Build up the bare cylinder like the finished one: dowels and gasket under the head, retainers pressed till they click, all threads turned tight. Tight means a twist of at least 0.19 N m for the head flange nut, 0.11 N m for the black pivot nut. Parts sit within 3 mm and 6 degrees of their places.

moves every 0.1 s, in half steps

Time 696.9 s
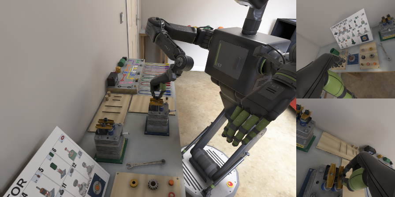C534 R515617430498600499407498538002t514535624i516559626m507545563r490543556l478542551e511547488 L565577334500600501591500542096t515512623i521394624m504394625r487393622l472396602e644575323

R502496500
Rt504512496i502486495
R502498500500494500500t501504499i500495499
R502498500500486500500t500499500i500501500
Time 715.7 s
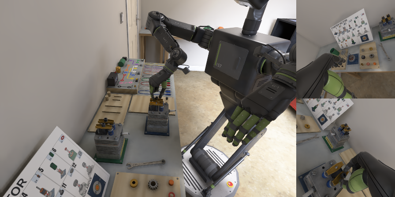C534 R515617430498600499413498451010t515529625i515565626m507543567r490541560l478540554e512543508 L565577335500600501591500542096t515512623i521394624m504394625r487393622l472396602e644575323

R500498504500400500500m500500503r500499505
R500500504500406498500t500501500m500500502r500499505l500500503e520496573
R500498502500420498500m500500502r500500502l500500502e519478543
R498496500498438500500m500500502r500500502l500500502
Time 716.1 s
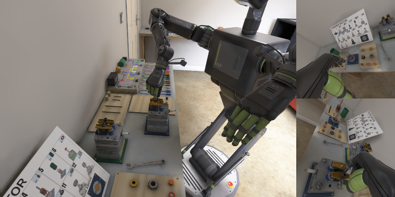C534 R515617430499600499460499408009t515530625i515564625m507543570r490540565l478540558e516541524 L565577335500600501591500542096t515512623i521394624m504394625r487393622l472396602e644575323

R498498502498448500500m500500502e510474506
R500498502500452500500m500500502e506482500
R500496500500452500500m500500502l501499501e498512506
R500498502500450500500m499500502e490548514
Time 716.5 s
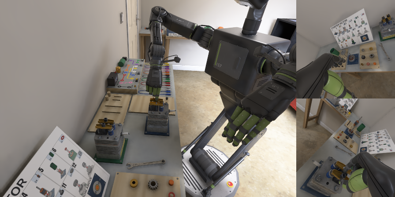C534 R515617430499600499495499400009t515530625i515564625m507543573r490540566l479539559e517539525 L565577334500600501591500542096t515512623i521394624m504394625r487393622l472396602e644575323

R500500504500448500500m499500502e486568514
R500500504500446500500e486572508
R502498502500436500500e484580493
R502498502500420500500
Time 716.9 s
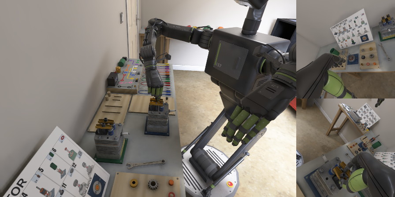C534 R515617430500600499539499408009t515530625i515564625m506543574r490540566l479539560e514554526 L565577335500600501591500542096t515512623i521394624m504394625r487393622l472396602e644575323

R500500502502408500500
R500498500500400500500
R502496500500402500500
R502498500500416500500e490506422
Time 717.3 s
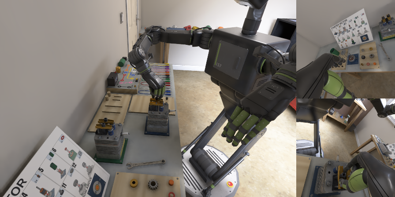C534 R515617430501600499590499456009t515530625i515564625m506543574r490540566l479539560e510562512 L565577334500600501591500542096t515512623i521394624m504394625r487393622l472396602e644575323

R502498502500436502500
R502498502500468502500
R500498504
hold
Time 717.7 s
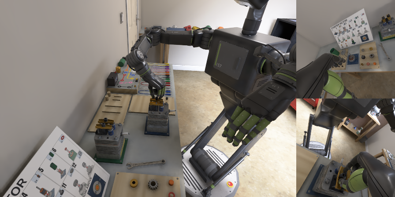C534 R515617430500600499597500476009t515530625i515564625m506543574r490540566l479539560e509562504 L565577334500600501591500542096t515512623i521394624m504394625r487393622l472396602e644575323

hold
hold
R502498500500510500500t500504500i500496500
R502498500500516500500t500506500i500495500
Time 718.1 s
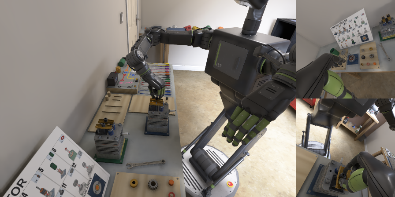C534 R515617430500600500596500471006t515532625i515562626m506543574r490540566l479539560e509562505 L565577334500600501591500542096t515512623i521394624m504394625r487393622l472396602e644575323

R502500504500512500500i500495500
R502500504500510500500t500505500i501494500
R500498504500528500500t501504499i501497499
R500498504500554500500t501509497i501492497m500500498r500500498l500501498e505492546
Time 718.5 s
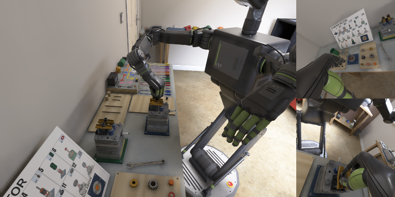C534 R515617430500600500589500455002t514534625i516560626m506543574r490540566l479539560e509562508 L565577334500600501591500542096t515512623i521394624m504394625r487393622l472396602e644575323

R502500504500578500500t502514495i502487495m501500497r500500497l500500497
R502498506498594502500t502515495i502486495
R502498506498594502500t503515495i502486495m500500497r500500497l501500497e520474573
R502498504498586500500m500500497r500500497e520456553
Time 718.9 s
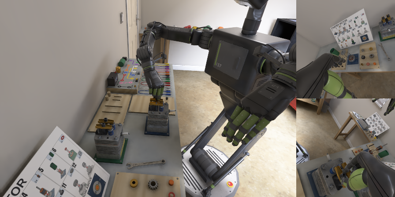C534 R515617430499600499542500409001t513536624i516559625m506543571r490540563l479539556e513558524 L565577335500600501591500542096t515512623i521394624m504394625r487393622l472396602e644575323

R502498502498578500500m500500497r500500497l501501498
R502498502498568500500t504514495m500500497r500500497l500500498
R502498504498562500500e510454506
R504498504500560500500m500500497r500500497l500500498
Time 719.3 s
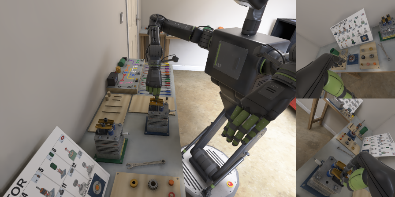C534 R515617430499600498493498400001t514536624i516559626m507544567r491540559l479539554e516549529 L565577335500600501591500542096t515512623i521394624m504394625r487393622l472396602e644575323

R504498502500560500500
R504498502500562500500m500500497r500501498l500501498
R504498502500564500500
R504498502502574502500
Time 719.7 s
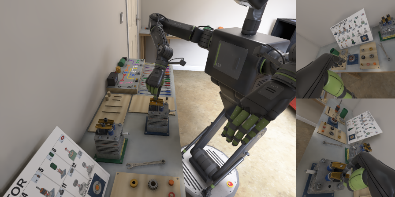C534 R515617430500600498448498414001t513536624i516560626m507544564r491541557l479540552e515547527 L565577335500600501591500542096t515512623i521394624m504394625r487393622l472396602e644575323

R504498500502590502500t505514496m500501498r499501499l500501499e478500433
R504498500500600502500
R504498500500604502500e481494393
R502498500502604502500r500502499l500501500
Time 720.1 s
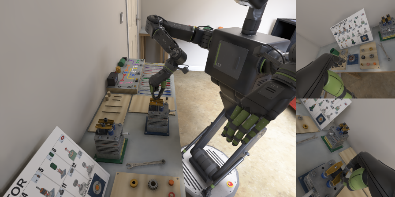C534 R515617430499600498404498472001t514536624i516560626m507545563r490541556l478541551e511547510 L565577335500600501591500542096t515512623i521394624m504394625r487393622l472396602e644575323

R502496498502602502500
R504496498502592502500e503506400
R502498498502576502500e511474420
R502496500502550502500e512472446
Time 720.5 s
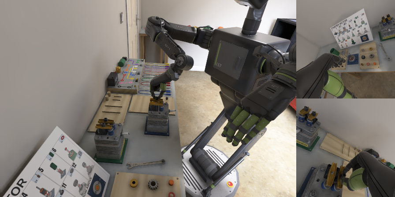C534 R515617430498600499406498534001t514536624i516560626m507545563r490543556l478542551e511546490 L565577334500600501591500542096t515512623i521394624m504394625r487393622l472396602e644575323

R502496500502522500500
hold
R502496500500500500500
R502496500
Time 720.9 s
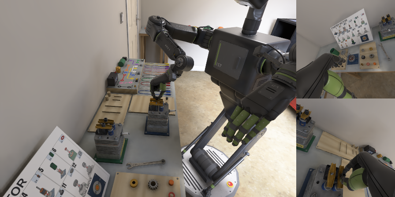C534 R516617430498600499408498539001t514536624i516560626m507545563r490543556l478542551e512545487 L565577335500600501591500542096t515512623i521394624m504394625r487393622l472396602e644575323

Rt505512496i502486495
R502496500502494500500t502505498i501494498
R502498500502488500500t500499500i500501500
R500498500500472500500t500497500i500502500e501490516
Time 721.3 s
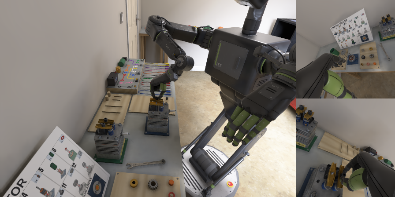C534 R516617430498600500405498532003t514535624i515562626m507545563r490543556l478542551e512545488 L565577334500600501591500542096t515512623i521394624m504394625r487393622l472396602e644575323

R500498502500450500500t500495500i500504500
R500496504500426500500
R500498506500408500500e499490588
R500498506500400500500t500498500i499500500m500499503r500498502l500499502
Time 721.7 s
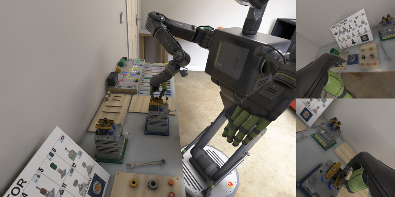C534 R516617430499600499403498474009t514531624i515565626m507545563r490543556l478542551e512543501 L565577334500600501591500542096t515512623i521394624m504394625r487393622l472396602e644575323

R500498504500396500500m500499506r500499504
R498498504500400500500t501499500m500499507r500497505l501498506e517502600
R498498504500404500500i500499499m500500504r500499506l500499503
R500496502500416500500m500500502r500500504l501497504e520484551
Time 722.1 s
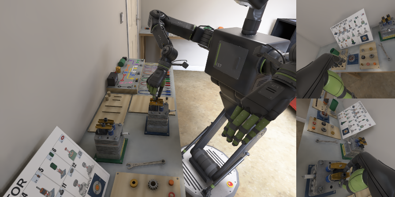C534 R516617431499600499446499416009t515530624i515564625m507543569r490540562l478540556e515543521 L565577335500600501591500542096t515512623i521394624m504394625r487393622l472396602e644575323

R498496500498432500500i500499500m500500502r500500504l501499503e515474528
R498496500498446500500r500500502
R500498502500450500500m499500502r500500502
R500498502500452500500m499500502l500500501e500502502
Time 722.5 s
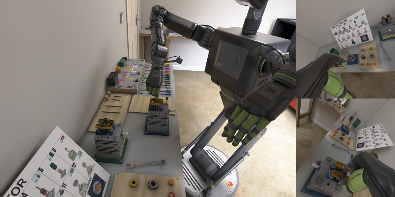C534 R515617430499600499484499401009t515530624i515564626m506543571r490540565l479539559e517538525 L565577334500600501591500542096t515512623i521394624m504394625r487393622l472396602e644575323

R498498502500450500500m500500502r500500501l500500501e492538512
R500498502500448500500m500500502e486566514
R502500504500446500500m500501502e486572510
R502498502500442500500e486574498
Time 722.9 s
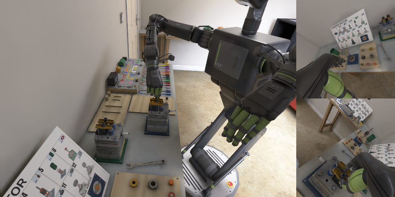C534 R515617430500600499523499403009t515530624i515564626m506543574r490540566l479539559e515549527 L565577335500600501591500542096t515512623i521394624m504394625r487393622l472396602e644575323

R502500502500426500500e483572479
R500498502500410500500
R500498500500400500500
R502498500500398500500
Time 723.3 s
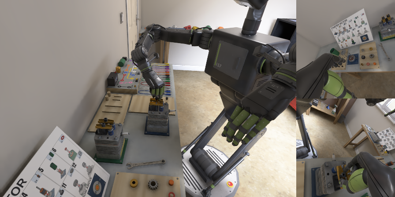C534 R515617430500600499579499438009t515530624i515564626m506544574r490540566l479539559e511561518 L565577335500600501591500542096t515512623i521394624m504394625r487393622l472396602e644575323

R502498500500410500500e485512416
R502498500500430502500
R502498502500460502500
R502500506502486500500
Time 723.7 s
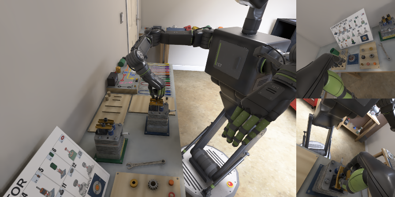C534 R515617430500600499597499476009t515530624i515564626m506544574r490540566l479539559e509563504 L565577334500600501591500542096t515512623i521394624m504394625r487393622l472396602e645575323

R500498506
hold
hold
hold
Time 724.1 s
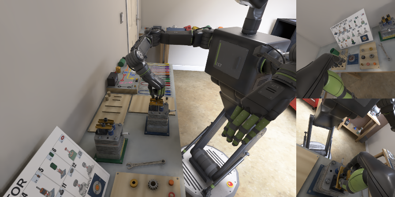C534 R515617430501600500597499476009t515530624i515564626m506544574r490540566l479539559e509563504 L565577334500600501591500542096t515512623i521394624m504394625r487393622l472396602e644575323

R500498502500506502500t500504501i501494500
R500500502498512502500
Rt500505500i501493500
R502498504500506500500t500506499i500498499
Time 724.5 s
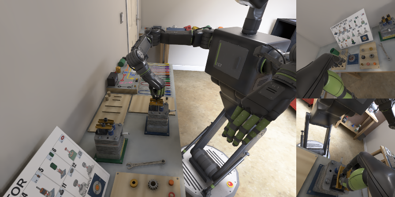C534 R515617430500600499596500471004t515534625i516560626m506544574r490540566l479539559e509563506 L565577334500600501591500542096t515512623i521394624m504394625r487393622l472396602e645575323

R502498504500528500500t500503499i500497499e505492522
R500500504500554500500t501507498i501491497m500500499r500500499
R502498504498578500500t501512496i502486496m500500497r500500497l500500498
R502498504498594500500t502515495i503483494l501500497e517484580
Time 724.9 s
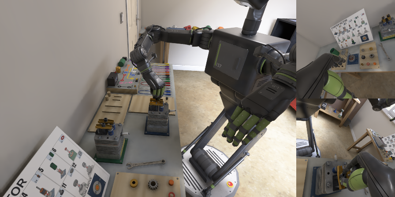C534 R515617430500600500573500432002t514535624i516559626m506544572r490540564l479539558e510562515 L565577334500600501591500542096t515512623i521394624m504394625r487393622l472396602e644575323

R502498504498596500500m500500497r500500497
R502498504498588500500t504515495m500500497r500500497l501501497e520458557
R502498504498580500500m500500497r500500497
R502498504498568500500m500500497r500500497l500500498
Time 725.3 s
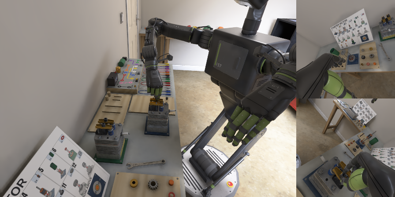C534 R515617430499600499518499402002t513535624i516558626m506544569r490540561l479540555e514554527 L565577334500600501591500542096t515512623i521394624m504394625r487393622l472396602e644575323

R502498504498562500500m500500497r500500497l500500498
R502498504500560500500e506458498
R504498504500560500500m500500497r500501497l500501498
R504498502500560502500
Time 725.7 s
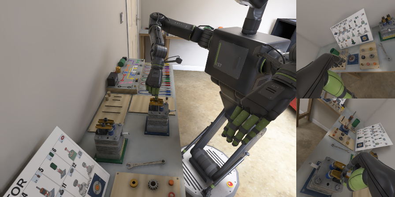C534 R515617430499600498474498404001t514535624i516559626m506544566r491541558l479540553e516547528 L565577334500600501591500542096t515512623i521394624m504394625r487393622l472396602e644575323

R504498502500560502500
R504498502500570500500t505515495m500501497r499501499l500501499
R504498502500584500500e482502445
R504498500500596502500
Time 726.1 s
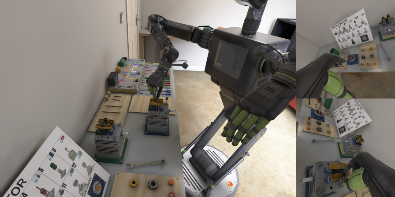C534 R515617430499600498426498433002t514536624i516559626m506545563r490542556l478541551e513548522 L565577335500600501591500542096t515512623i521394624m504394625r487393622l472396602e644575323

R504498500500602502500r500502499l500501499e481496393
R504496498500604502500
R504496498502604502500
R504496498502598502500e499508396
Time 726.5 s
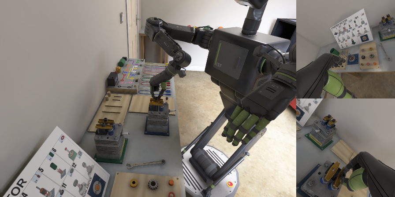C534 R515617430498600499400498503002t514535624i516559626m506545562r490543556l478542551e510549500 L565577335500600501591500542096t515512623i521394624m504394625r487393622l472396602e644575323

R504496498502582500500e509484414
R504496498500560500500e514468438
R502496498500530502500
hold
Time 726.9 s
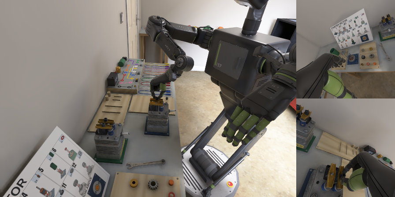C534 R515617430498600499408498539002t514536624i516559626m506545562r490543556l478542551e512545487 L565577334500600501591500542096t515512623i521394624m504394625r487393622l472396602e644575323

R502496500
hold
R502496498500496500500t503508498i501491497
R502496498500490500500t500501500i500499500
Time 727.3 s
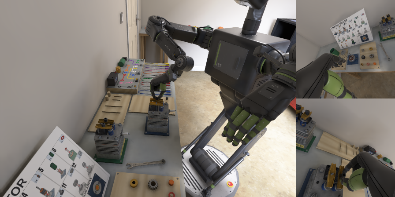C534 R515617430498600499407498537002t514536624i516560626m506545562r490543556l478542551e512545487 L565577334500600501591500542096t515512623i521394624m504394625r487393622l472396602e644575323

R502496500500476500500t500498500i500502500
R502498500502456500500t500496500i500503500
R500498502502434500500t500495500i500503500e498488552
R500498506500414500500
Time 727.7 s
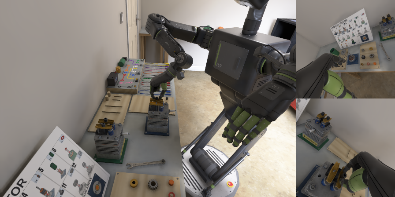C534 R515617429498600500400498498008t514531624i516564626m506545562r490543556l478542551e512544494 L565577334500600501591500542096t515512623i521394624m504394625r487393622l472396602e644575323

R500498506500400500500t500498500i500502500m500500501e501492602
R500498506500398500500t501499500i500501499m500500502r500499502l500499501
R500498504500400500500m500497504r500496503l501497503e515500602
R500498502500404500500i500499499m500499504r500499505l500499504
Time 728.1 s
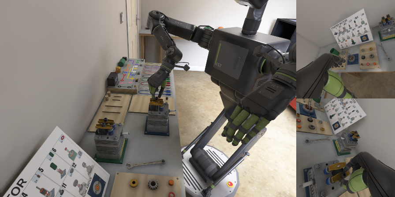C534 R515617430498600499429498430009t515530624i516565625m507544565r490541558l478540552e513543516 L565577335500600501591500542096t515512623i521394624m504394625r487393622l472396602e644575323

R498496502500412500500i499499500m500499507r500499503l501498504e520492563
R498496502498428498500m500501505r500500506l501499506e517476535
R498498502498442498500m500500503r500499505l501499504
R500498502500450500500m500500502r500499505l500500503
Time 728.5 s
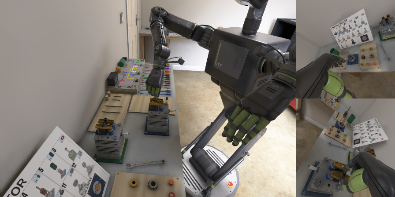C534 R515617430499600499473499404009t515530624i515564626m507544571r490540564l479539558e517539525 L565577334500600501591500542096t515512623i521394624m504394625r487393622l472396602e644575323

R500498502500452500500m500500502r500500502e504492500
R498498500500450502500l500500501e494526508
R498498500500448502500m500500502e486562514
R502498504500446500500e486572512
